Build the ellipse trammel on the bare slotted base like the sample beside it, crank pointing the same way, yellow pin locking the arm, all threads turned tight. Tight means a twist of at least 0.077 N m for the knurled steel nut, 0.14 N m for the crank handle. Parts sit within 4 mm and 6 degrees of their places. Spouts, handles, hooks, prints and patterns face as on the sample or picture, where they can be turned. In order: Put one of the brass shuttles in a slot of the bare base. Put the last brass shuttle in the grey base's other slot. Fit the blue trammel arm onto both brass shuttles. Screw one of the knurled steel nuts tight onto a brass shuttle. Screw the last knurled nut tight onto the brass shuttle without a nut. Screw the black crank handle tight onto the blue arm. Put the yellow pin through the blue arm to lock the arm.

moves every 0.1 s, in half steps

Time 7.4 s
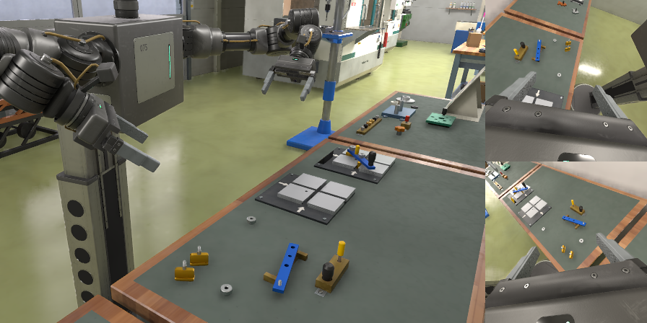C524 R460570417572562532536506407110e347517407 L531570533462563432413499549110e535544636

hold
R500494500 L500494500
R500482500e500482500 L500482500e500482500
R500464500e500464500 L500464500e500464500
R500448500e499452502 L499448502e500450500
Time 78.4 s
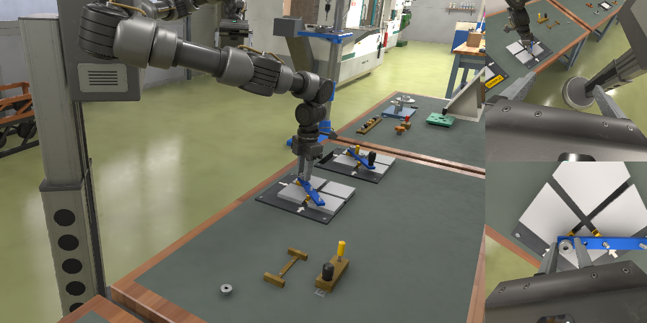C524 R555640545500600500551500414031e512550508 L494552630498563422400499502110e434520701

R498500499500382500500
R500498500500382500500
R500500500500380500500
R500498500500396500492
R500500500500470500500
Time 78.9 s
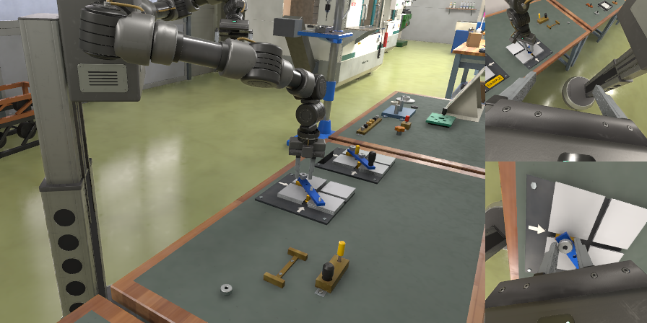C524 R555641544500600500600500496030e514545508 L494552630498563422400499502110e434520701

R500498500500556500500
R500500500500608500496
R500500500501622498500
R500500500501620498500
R500500500501620498500
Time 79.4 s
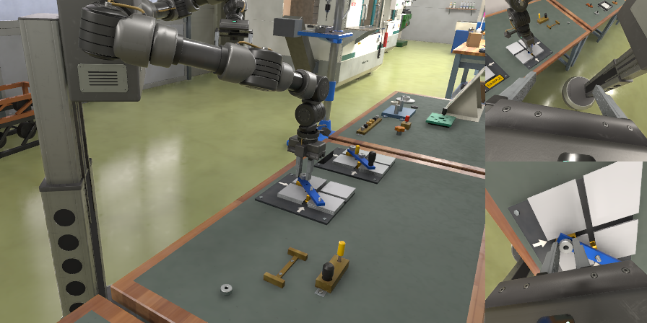C524 R555641544500600500571500429026e513548507 L494552630498563422400499502110e434520701

R502500501500620500500
R502500501500620500500
R501500503500620500500
R499500502501620498500
R500500500501620498500
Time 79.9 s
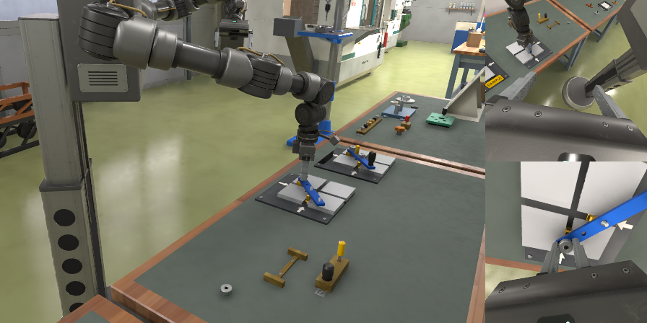C524 R555641544500600500476500403026e512552508 L494552630498563422400499502110e434520701

R500500500501620498500
R500500500500620500500
R499500502500620500500
R500500500500620500500
R500500500501620498500
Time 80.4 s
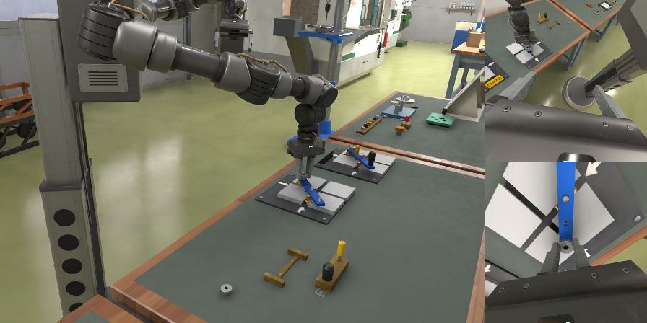C524 R555641544500600500405500470026e511555508 L494552630498563422400499502110e434520701

R500500500501620498500
R500500500501620498500
R500500500502620501500
R500500500502620501500
R500500500500620500500
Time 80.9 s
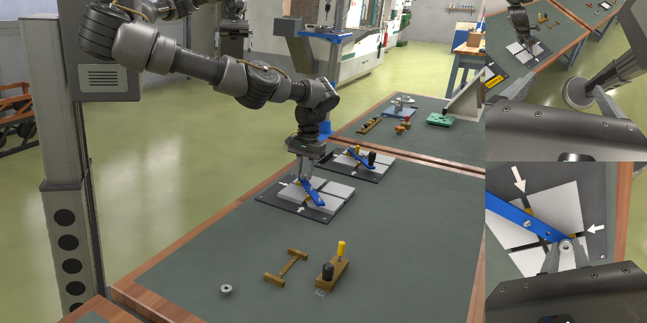C524 R555641544500600500425500566026e510557508 L494552630498563422400499502110e434520701

R500500500500620500500
R500500500501622498500
R500500500501620498500
R500500500500620500500
R500500500500622500500
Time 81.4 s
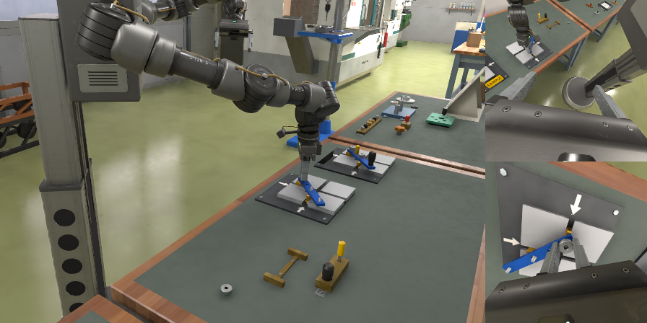C524 R555641544500600500517500599026e509560507 L494552630498563422400499502110e434520701

R499498502500622500500
R499498502501612498500
R499500502501574498500
R500500500
R500498500500506500500
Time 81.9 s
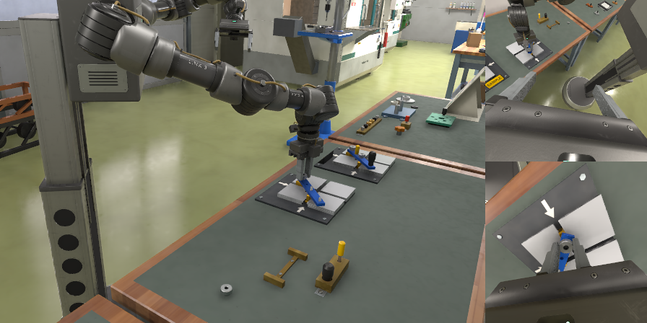C524 R555641544500600500579500561026e508562507 L494552630498563422400499502110e434520701

hold
hold
R500498500500454500510
R500498500500408500506
R500500500500382500500
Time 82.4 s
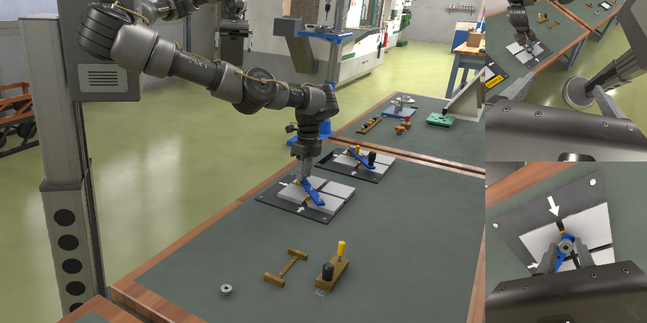C524 R555641544500600500559500581036e509561507 L494552630498563422400499502110e434520701

R500502500500380500500
R501500498500380500500
R501498498500380500500
R499498497500380500500
R498500499499380502500
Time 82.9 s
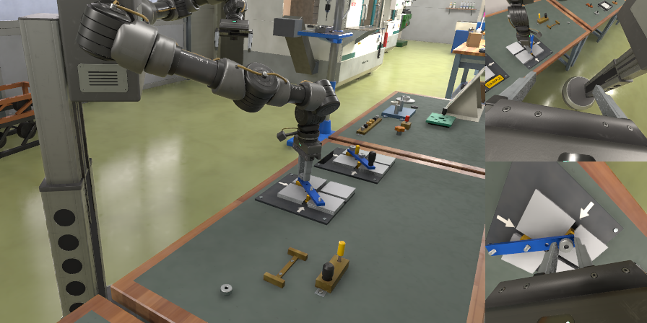C524 R555641544500600500462500592032e510559507 L494552630498563422400499502110e434520701

R498500499499380502500
R500500500500380500500
R500500500500380500500
R500500500500380500500
R500500500500380500500
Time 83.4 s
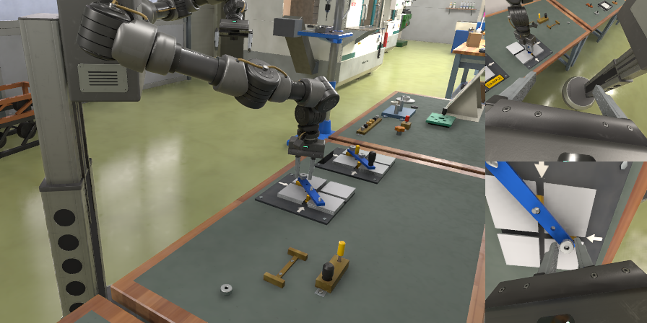C524 R555641544500600500401500515032e510556508 L494552630498563422400499502110e434520701

R500500500500380500500
R500498500500380500500
R500498500500380500500
R498500499500380500500
R501500498500380500500
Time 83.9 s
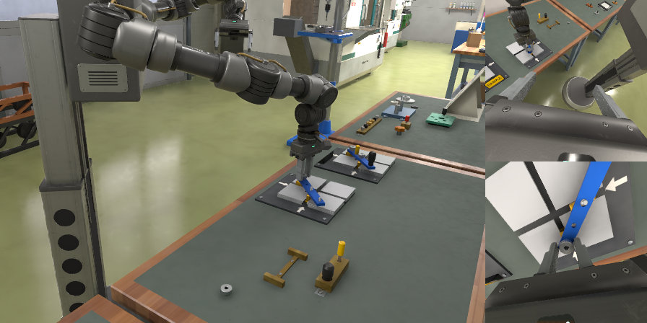C524 R555641544500600500436500423032e511554508 L494552630498563422400499502110e434520701

R501500498500382500500
R500500500500380500500
R497500501500380500500
R500498500500380500500e505480496
R500500500500380500500
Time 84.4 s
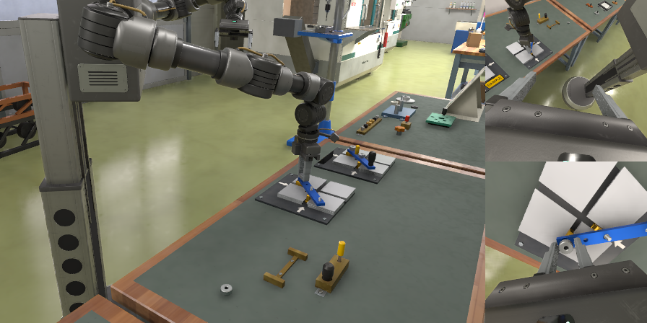C524 R555641544500600500532500405032e512551508 L494552630498563422400499502110e434520701

R501500498500380500500
R500500500500380500500
R500498500500380500500
R500498500500382500500
R498500499500396500492
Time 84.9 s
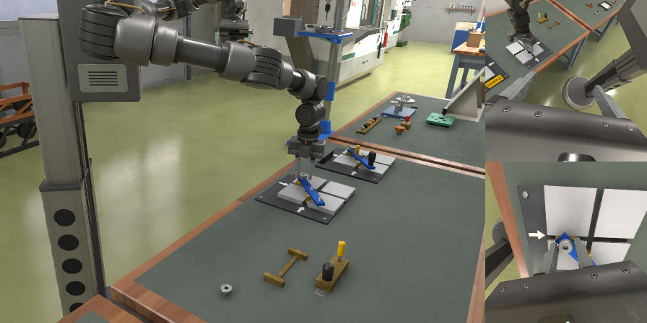C524 R555641544500600500598500478032e513546508 L494552630498563422400499502110e434520701

R498500499500470500500
R500500500500556500500
R503500499500608500497
R500500500500620500500
R500500500501622498500
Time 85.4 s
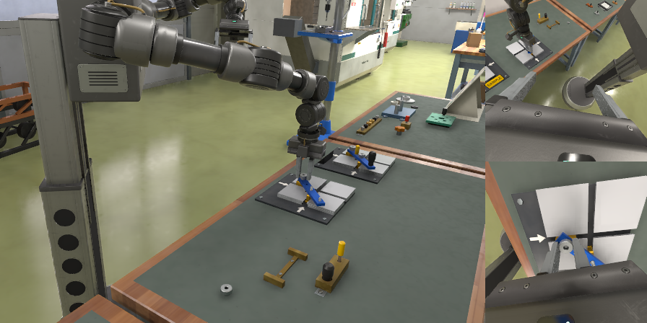C524 R555641544499600500584500446025e513548509 L494552630498563422400499502110e434520701

R499500502501622498500
R500500500501620498500
R500500500500616500500
R498500499500460500500
hold
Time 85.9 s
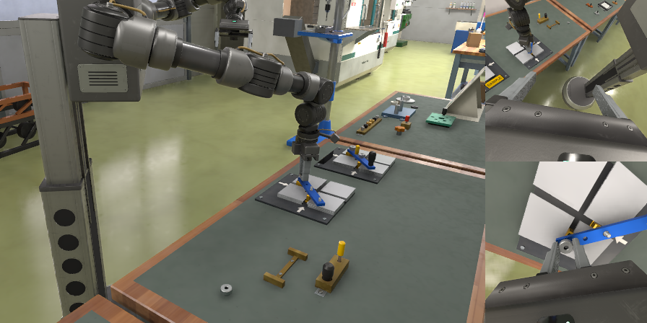C524 R555641544500600500525500403025e512551508 L494552630498563422400499502110e434520701

hold
hold
hold
R500500500500514500500
R500500500500530500500
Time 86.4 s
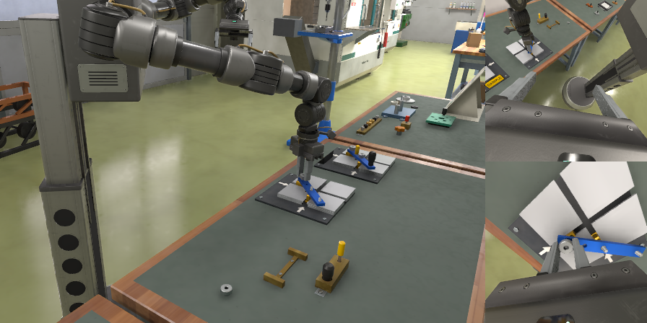C524 R555641544500600500551500414025e513550507 L494552630498563422400499502110e434520701

R500500500500540500500
R500500500500542500500
R500500500500542500500
R500500500500538500500
R500500500500526500500
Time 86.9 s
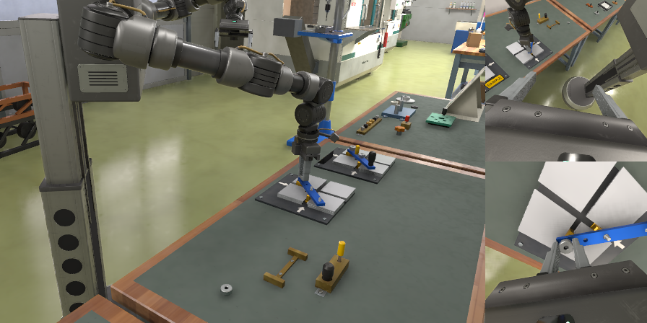C524 R555641544500600500519500402025e512551508 L494552630498563422400499502110e434520701

hold
hold
hold
R500500500500514500500
R500500500500526500500
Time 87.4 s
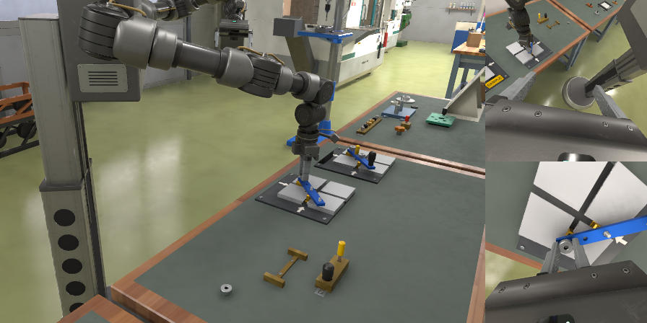C524 R555641544500600500512500401025e512551508 L494552630498563422400499502110e434520701

R500500500500522500500
R498500499
hold
hold
R498500499500502500515
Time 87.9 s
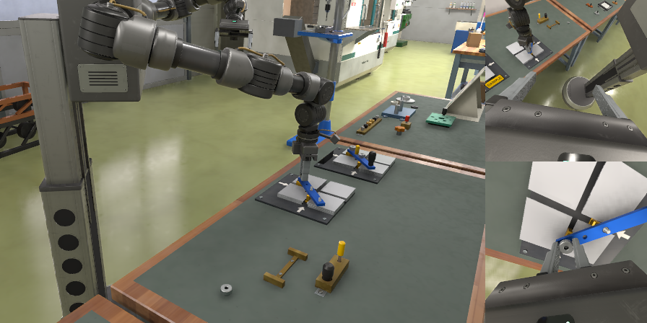C524 R555641544500600500503500400025e512551508 L494552630498563422400499502110e434520701

hold
hold
hold
hold
hold
R500486500
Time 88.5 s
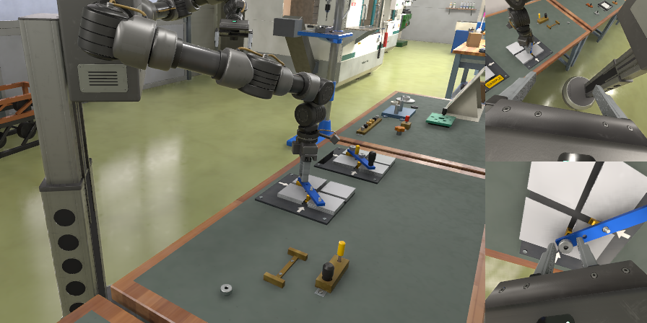C524 R555641544500600500502500400040e512552507 L494552630498563422400499502110e434520701

R498470499
R495456489
R489454473499498497500e521472437
R479460446499492494500e519478394
R468472420498486489503e517476366
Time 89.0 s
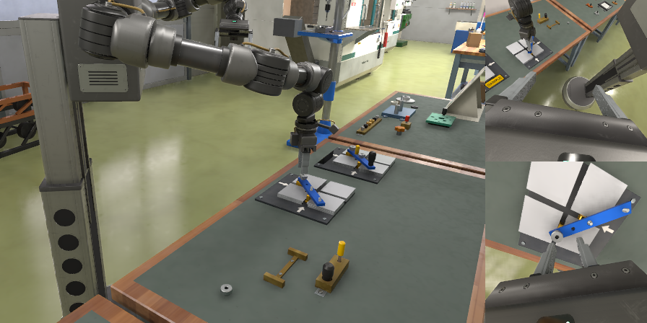C524 R552631538503600499506499400040e516547495 L494552630498563422400499502110e434520701

R458484398497482483500e511470357
R451492391496480481504e501454360
R449496390495480482500e493450376
R449498390495482482500e484458385
R449500390492482483500
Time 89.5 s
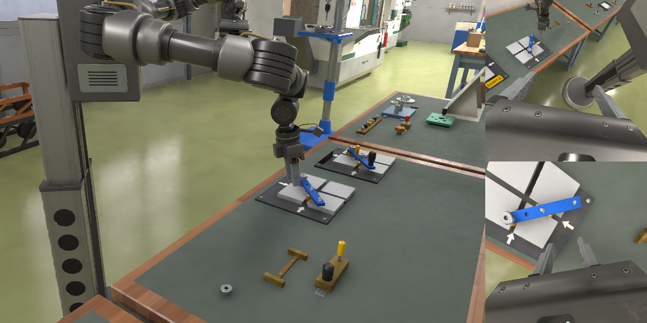C524 R541629511520598497521493402044e515537462 L494552630498563422400499502110e434520701

R449500390494480484503
R449500390493480488500
R449500390492482490500
R451500391493482493500
R448500392493482495503
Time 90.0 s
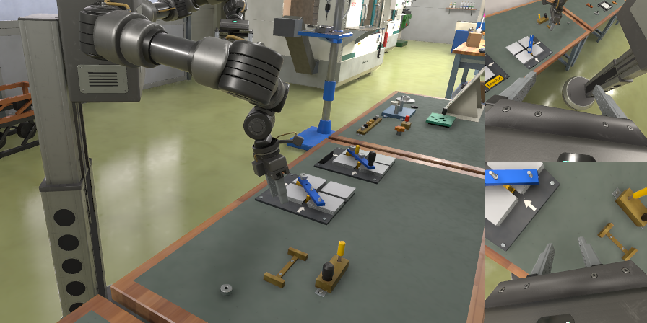C524 R529629484530595496535485408050e504536435 L494552630498563422400499502110e434521701

R447500391494482501500
R447500391494482505500e416486396
R448502392496482509500
R445502392497482512503
R444502391497482515500
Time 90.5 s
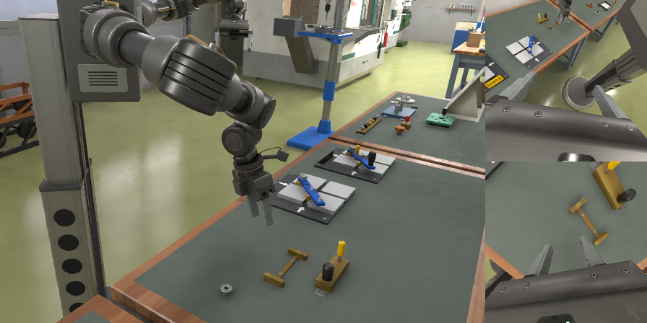C524 R515629457525597496550484415053e483534410 L494552630498563422400499502110e434520701

R444500391498482518500
R444502391499480519500
R443506393500480522500
R445518397500482522500
R449530402500482522503
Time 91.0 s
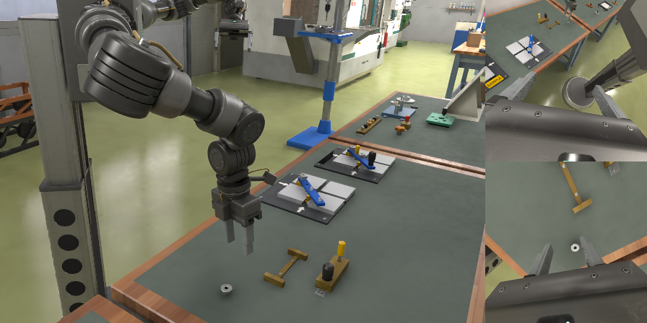C524 R501632431509600499565493424053e459531396 L493552630498563422400499502110e434520701

R458548423502484518500
R471560446503486514500
R485554473502490508500
R493540488499492504500
R498522499
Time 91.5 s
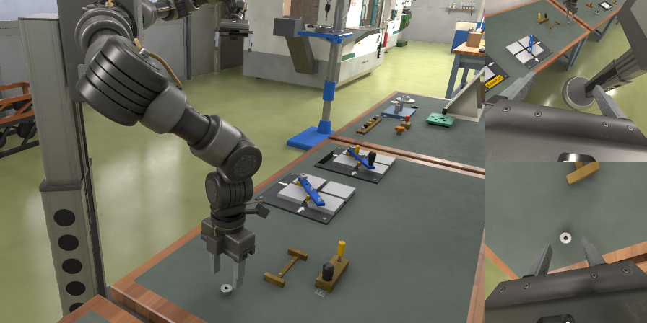C524 R496643421500600500572501431056e457533395 L494552630498563422400499502110e434520701

R499512502
R500504500
R500504500
hold
hold
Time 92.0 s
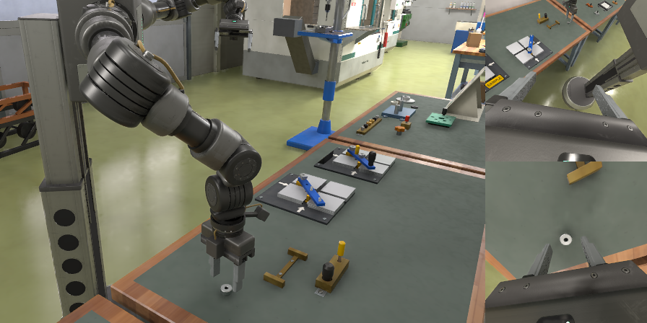C524 R496645421500600500572500431056e458534396 L494552630498563422400499502110e434520701

hold
hold
R500506500500500500496
R500516500500500500490
R501528503
R501532503e522510510
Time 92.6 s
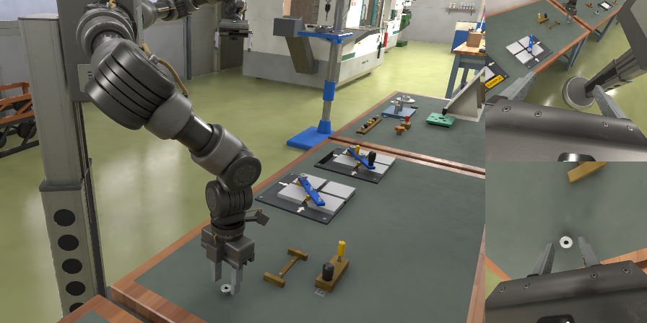C524 R496648421500600500572500431046e459535396 L494552630498563422400499502110e434520701

R502528501e520506509
R500518500
R500508500
R500504500500500500497
R500502500
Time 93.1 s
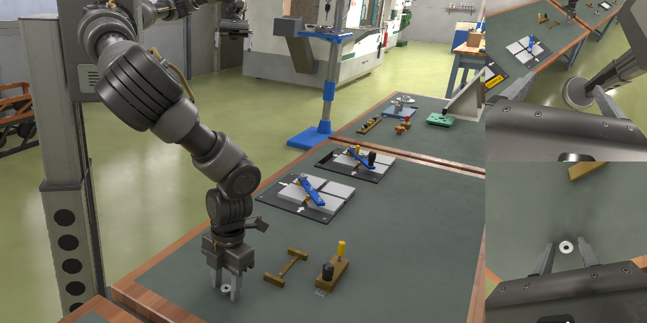C524 R496652421500600500572500431043e462536398 L494552630498563422400499502110e434521701

hold
hold
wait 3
R500500500500500500478
hold
hold
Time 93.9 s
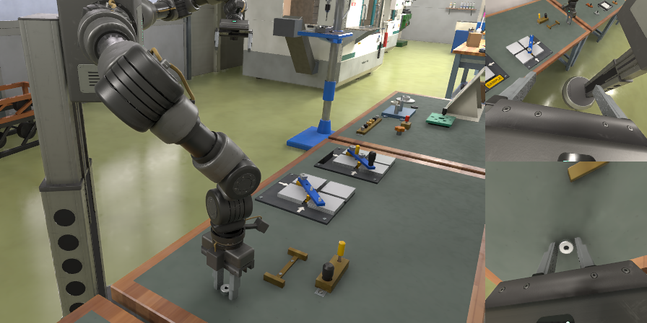C524 R496652421500600500572500431027e462536398 L494552630498563422400499502110e434521701

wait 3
R500500500500500500494
hold
hold
R500486500
R502468501
R504440508
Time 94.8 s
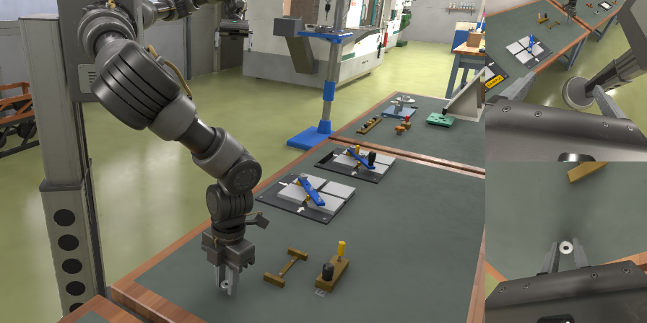C524 R496648421500600500572500431025e461535397 L494552630498563422400499502110e434521701

R509418516
R517412531498496499500
R529424549498490496500
R545448572495482489500
R559470587495476482500
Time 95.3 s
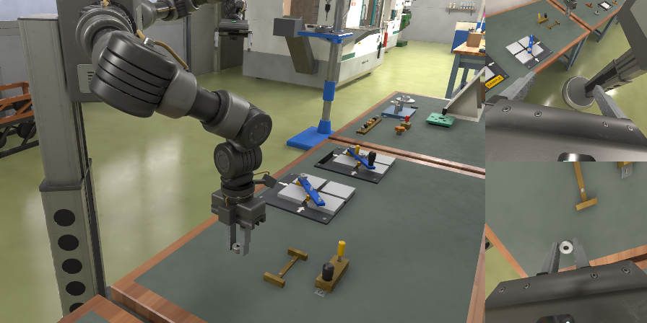C524 R503631433505600498578495437025e461531397 L493552630498563422400499502110e434521701

R565486596493472478500
R567494600491472477500e586504547
R565498603490470476500e592506556
R565498603490470479500e593510566
R564498602490470483500e593510576
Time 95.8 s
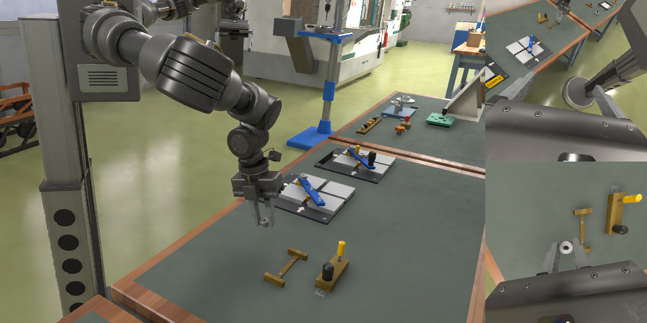C524 R520630458524597495588475460025e481533409 L494552630498563422400499502110e434520701

R565498603490472486500e594506586
R562498601490472490500
R562500601491472496500
R561498602491472503500
R558498603492472509500
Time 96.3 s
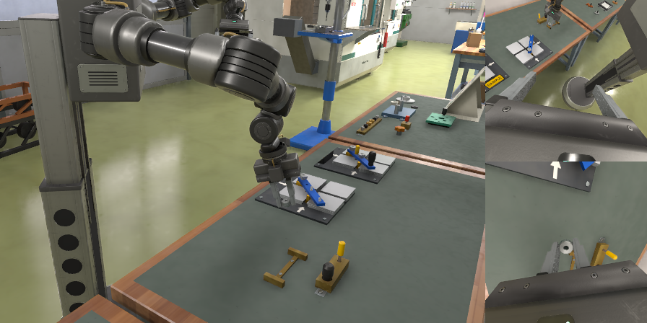C524 R535630483529595493594470484025e503534432 L494552630498563422400499502110e434520701

R558498603494470513500
R556500602496470517500
R555500603498472521500
R554500605501472523500
R554502605502470526500
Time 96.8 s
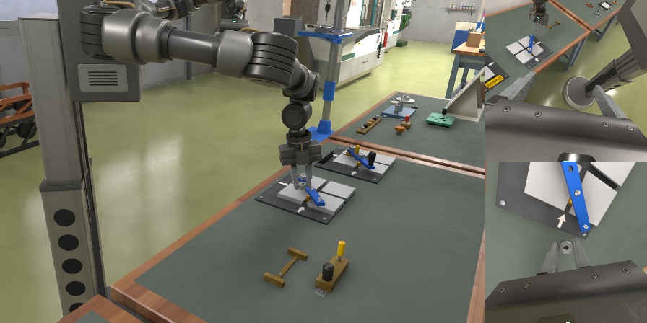C524 R549630508514599497599486509025e515534459 L494552630498563422400499502110e434520701

R552508601503470524500
R547514588502474518500
R539520570503480514500
R525522541502486508500
R512522518501492503500
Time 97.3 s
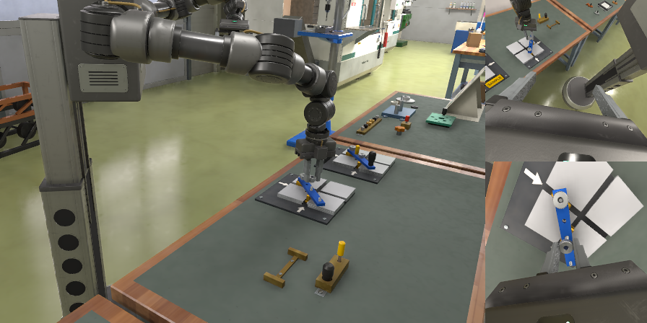C524 R558634526500600500596500527025e518538488 L494553630498563422400499502110e434520701

R504518501
R499510497
hold
R500500500
hold
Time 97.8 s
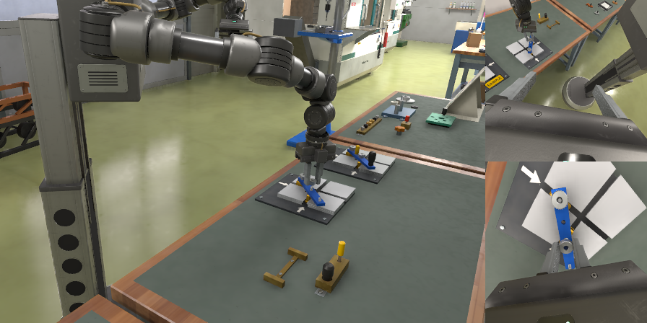C524 R559637526500600500596500528025e517539490 L494552630498563422400499502110e434520701

hold
hold
R498502499
R498506499
R500510500
R500510500
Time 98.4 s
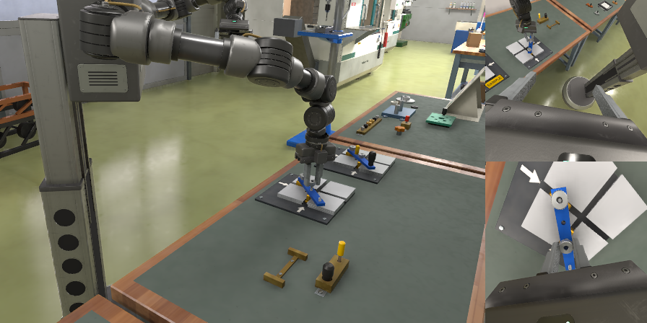C524 R558638526500600500596500528025e517540490 L494552630498563422400499502110e434520701

R500510500
R500510500
hold
hold
hold
hold
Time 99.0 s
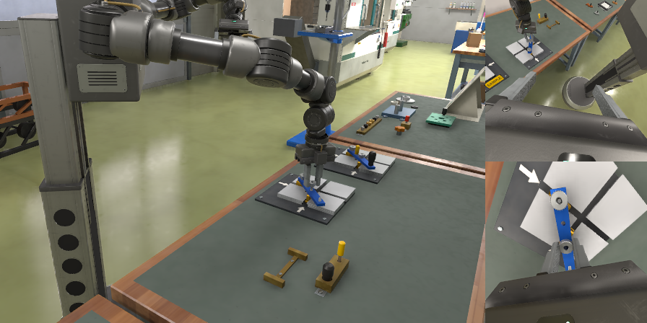C524 R558638526501600499596500528025e517541491 L493552630498563422400499502110e434520701

hold
R500508500
R501508498
R499506497
R498506499
hold
R499504502
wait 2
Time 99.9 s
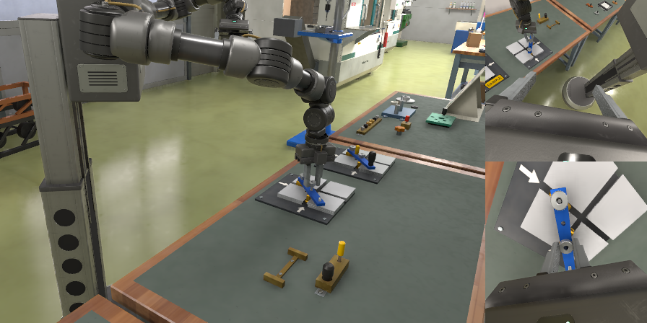C524 R558638526501600499596500528025e517541491 L493552630498563422400499502110e434520701

R502506501
hold
R503504499
hold
R502506497
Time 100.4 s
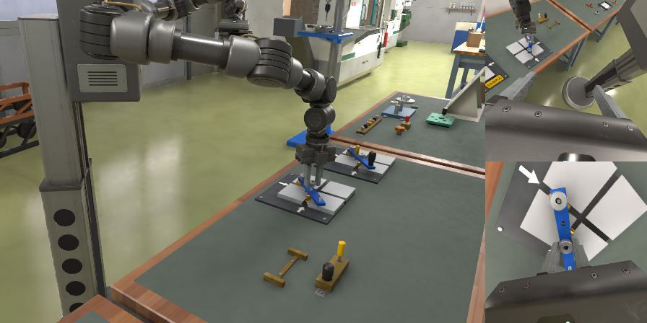C524 R559638526500600500596500528025e517541491 L493552630498563422400499502110e434520701

R499506494
hold
R497504493
hold
R495504497
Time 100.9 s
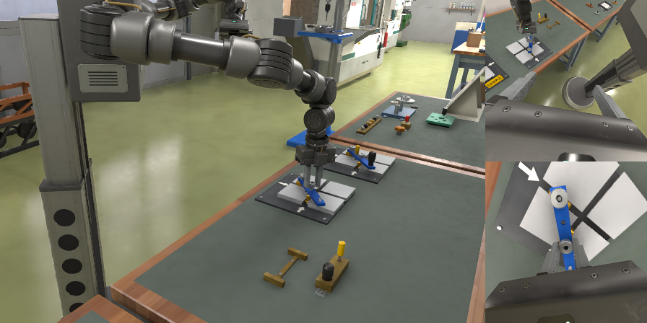C524 R558639525500600500596500528025e517541490 L494552630498563422400499502110e434520701

R497502501
R499502502
R501504503502500501500
R500504500
R500506500
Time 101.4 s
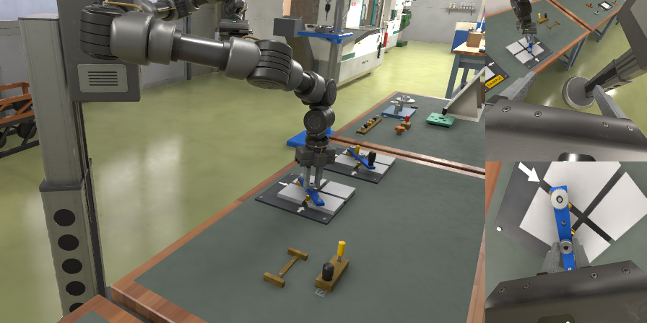C524 R558640526500600500596500528025e517542490 L494552630498563422400499502110e434520701

R500506500
hold
R500506500
R500508500502500501500
hold
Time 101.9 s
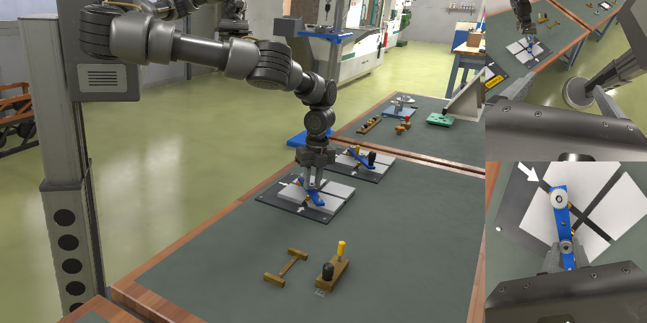C524 R558640526500600501596500528025e517542490 L493552630498563422400499502110e434520701

hold
R498506499
hold
R502500501500500500500
hold
hold
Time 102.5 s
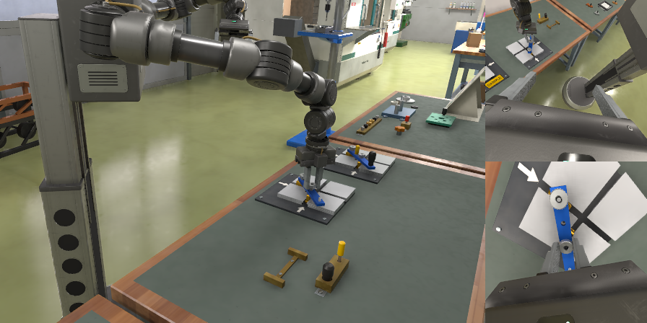C524 R559640526500600501596500528025e517542490 L494552630498563422400499502110e434520701

hold
hold
R501500498500546500500
R501502498500590500500
R500502500500616500500
R498502499500618500500
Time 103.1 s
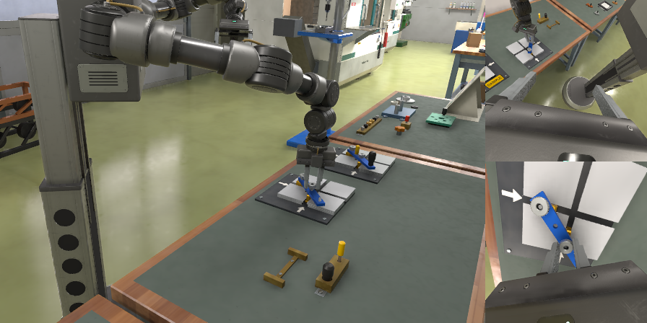C524 R559640526500600501598500480025e517545490 L494552630498563422400499502110e434520701

R500502500502620501500
R500502500502620501500
R500502500502620501500
R500502500500620500500
R500502500500620500500
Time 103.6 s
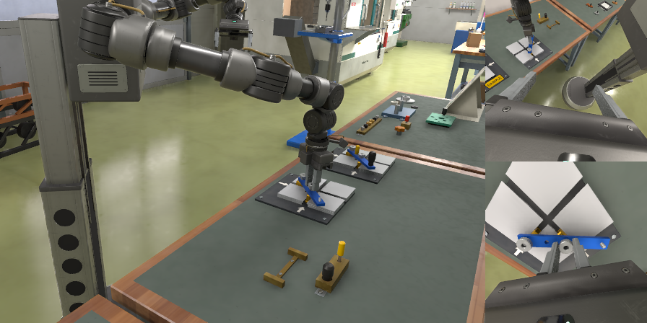C524 R559640526500600501533501406025e515550489 L494552630498563422400499502110e434520701

R500502500502618501500
R500502500502618501500
R500502500502620501500e499508502
R500502500500620500500
R500502500500618500500e500500500
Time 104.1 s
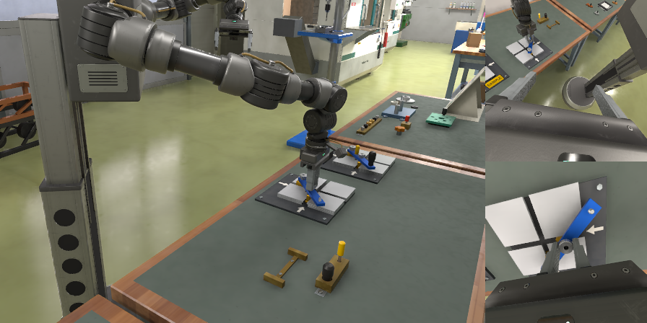C524 R559640526500600501437500422025e514553489 L494552630498563422400499502110e434520701

R500502500502620501500
R500502500502620501500e502498501
R500502500502620501500
R500502500502620501500e503496499
R500502500502620501500
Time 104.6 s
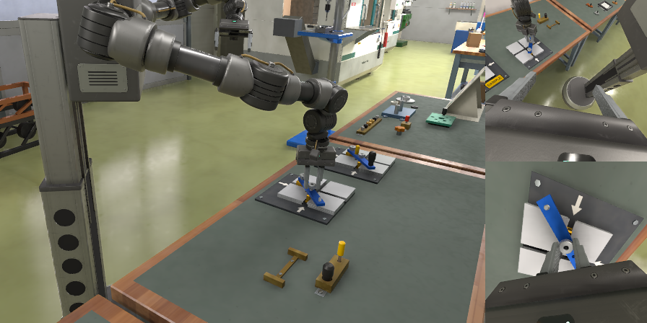C524 R559640526500600501401500513025e514553489 L494552630498563422400499502110e434520701

R500504500500618500500e502498501
R500504500500618500500
R500504500502618501500e503496499
R500504500502620501500
R500504500502620501500e502502501
